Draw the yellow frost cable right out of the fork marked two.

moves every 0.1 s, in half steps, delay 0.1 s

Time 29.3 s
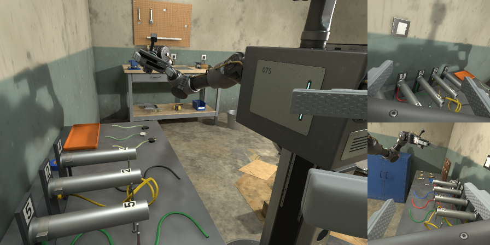C521 R477519429528507404413460472110e500554527 L517511279408507539538492592110e618555252

hold
B495500500
B482500500
B466500500
B454500500
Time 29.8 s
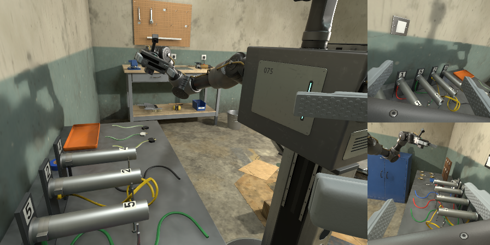C521 R480519430528507404413460472110e503554528 L520512281408508539538491592110e621555253

B450500500
B455500500
B467500500
B483500500
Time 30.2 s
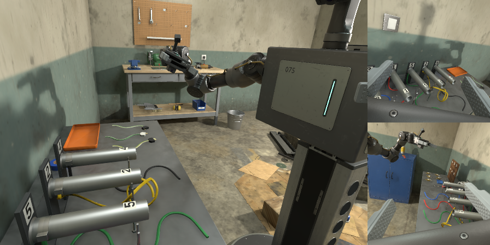C521 R500518439527507404413459472110e521554536 L540510290408507539538492592110e639555261

hold
hold
hold
hold
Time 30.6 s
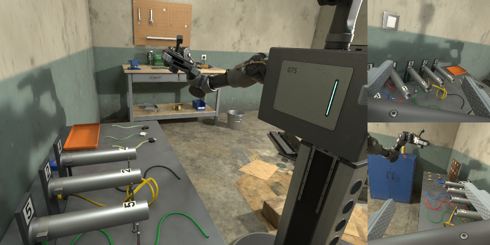C521 R501519440527507404413460472110e524554538 L541511290408507539538491592110e643555263

hold
hold
hold
hold
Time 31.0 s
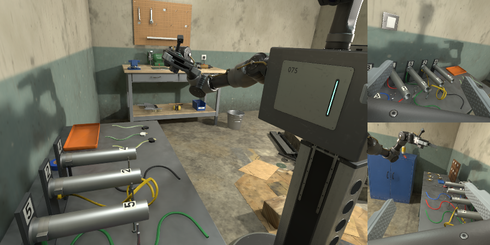C521 R501518440528507404413460472110e524554538 L541511290408507539538492592110e643555263

hold
hold
R498514484503506499494
R493530465508514497483
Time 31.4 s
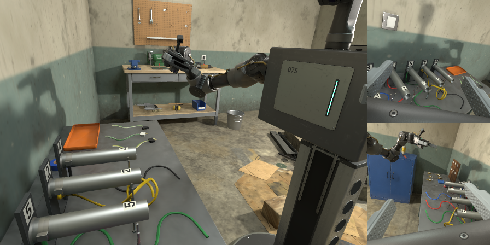C521 R501519440527507404413460472110e524554538 L541511290408507539538492592110e643555263

R490548446511522494500
R488558434514528493471
R486566425516532492500
R485568422516534492487
